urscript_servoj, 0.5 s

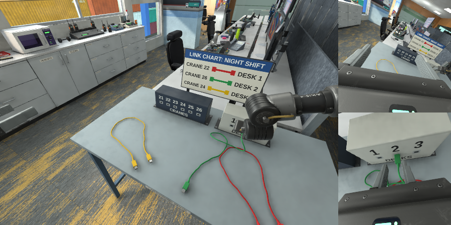R joints 103 45 -122 120 -78 -48 18, 564 -402 961, 62 -36 -70, -50 -86 -1, 33. L joints -11 67 40 143 -41 -14 -72, 468 362 1212, 89 -44 -7, -42 -89 19, 110. Torso joints 747. Base. Camera 135 -8 1453, 76 -7 -64, -10 -100 0
servoj([1.7912, 0.7783, -2.1279, 2.0909, -1.3637, -0.8308, 0.3185]) # right
rq_move(179) # right
servoj([-0.1994, 1.1630, 0.7019, 2.4994, -0.7086, -0.2374, -1.2494]) # left
rq_move(0) # left
set_torso([0.747])
set_base([0.000, 0.000, 0.0000])

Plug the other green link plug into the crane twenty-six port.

servoj([1.7772, 1.0403, -1.9782, 2.2600, -0.9827, -0.7021, -0.5394]) # right
servoj([-0.2003, 1.1647, 0.7082, 2.4976, -0.7113, -0.2333, -1.2453]) # left
set_torso([0.746])
set_base([0.000, 0.000, -0.0004])
